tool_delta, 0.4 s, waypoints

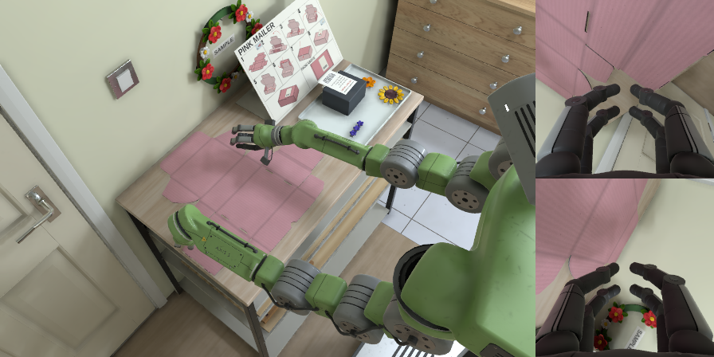R -186 1153 960, -85 42 32, -50 -83 -26, 14, tips 18 -15 147, 18 15 146, -18 15 147, -18 -15 147. L -331 1198 658, -24 88 41, -16 38 -91, 13, tips 18 15 147, 18 -14 146, -18 -15 146, -18 15 146. Base. Camera 1265, -6 82 57, 100 8 0

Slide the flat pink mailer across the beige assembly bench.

R488428491542533434501t500500500i500500500m500501500r500499500 L485485522489497545501t500500500i500500500m500500500r500501500 B500500500
